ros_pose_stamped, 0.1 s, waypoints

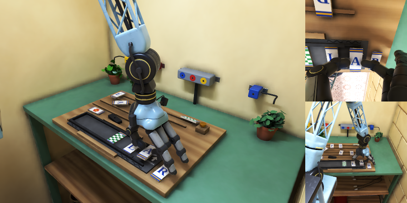R 532 -230 875, 2 -6 -100, 29 -96 6, 27, tips 0 -27 158, 30 112 167, 0 23 160, -30 112 166. Camera 231 -704 1330, 49 75 -45, 84 -55 1
pose: {position: {x: 0.5321, y: -0.2301, z: 0.8747}, orientation: {x: 0.989, y: 0.145, z: 0.006, w: 0.030}}
gripper: {position: 0.0268}
thumb: {thumb_x: 0.0000, thumb_y: -0.0271, thumb_z: 0.1582}
index: {index_x: 0.0303, index_y: 0.1121, index_z: 0.1666}
middle: {middle_x: 0.0000, middle_y: 0.0230, middle_z: 0.1605}
ring: {ring_x: -0.0303, ring_y: 0.1120, ring_z: 0.1664}

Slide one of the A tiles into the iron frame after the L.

pose: {position: {x: 0.5331, y: -0.2291, z: 0.8672}, orientation: {x: 0.989, y: 0.144, z: 0.034, w: 0.024}}
gripper: {position: 0.0121}
thumb: {thumb_x: 0.0000, thumb_y: -0.0250, thumb_z: 0.1573}
index: {index_x: 0.0303, index_y: 0.1122, index_z: 0.1665}
middle: {middle_x: 0.0000, middle_y: 0.0200, middle_z: 0.1594}
ring: {ring_x: -0.0303, ring_y: 0.1131, ring_z: 0.1654}
